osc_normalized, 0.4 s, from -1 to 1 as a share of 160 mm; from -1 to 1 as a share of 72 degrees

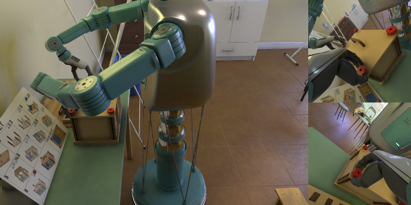R 453 -137 929, 0 0 -100, -99 10 0, 36, tips 15 22 124, 24 72 126, 6 73 125. L 451 134 927, 0 0 -100, 27 96 0, 36, tips 15 -22 124, 24 -72 125, 6 -72 125. Base. Camera 123 1048 1597, -3 -82 -57, -100 4 -1

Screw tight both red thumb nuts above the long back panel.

[0.001, 0.004, -0.006, -0.001, 0.000, -0.108, 0.45, -0.001, 0.033, 0.000, 0.000, -0.037, 0.000, 0.000, -0.026, 0.000, -0.001, 0.004, 0.000, 0.000, 0.001, 0.061, 0.44, -0.001, -0.027, 0.000, 0.000, 0.034, 0.000, 0.000, 0.029, 0.001, 0.000, 0.000, 0.000]
